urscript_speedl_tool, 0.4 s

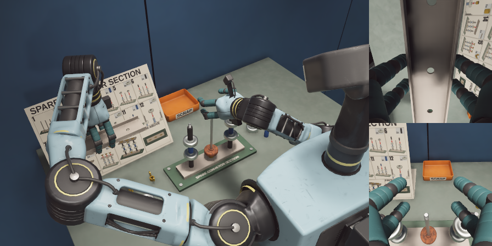R 61 677 827, -46 44 77, 86 0 51, 57, tips 19 -37 131, 19 37 131, -19 37 131, -19 -37 131. L -249 665 668, 0 100 0, -52 0 85, 50, tips 18 33 131, 19 -33 131, -19 -33 130, -19 33 131. Base. Camera 941, -2 68 74, 100 4 0

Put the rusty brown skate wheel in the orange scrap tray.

speedl(in_tool([-0.163, -0.005, 0.079, 0.00, 0.00, 0.00]), a=5) # right
rq_move(124) # right
set_thumb([0.000, 0.000, 0.000]) # right
set_index([0.000, 0.000, 0.000]) # right
set_middle([0.000, 0.000, 0.000]) # right
set_ring([0.000, 0.000, 0.000]) # right
speedl(in_tool([-0.001, 0.000, 0.000, 0.00, 0.00, 0.00]), a=5) # left
rq_move(175) # left
set_thumb([0.000, 0.000, 0.000]) # left
set_index([0.000, 0.000, 0.000]) # left
set_middle([0.000, 0.000, -0.002]) # left
set_ring([0.000, 0.002, 0.000]) # left
set_base([0.000, 0.000, 0.000])
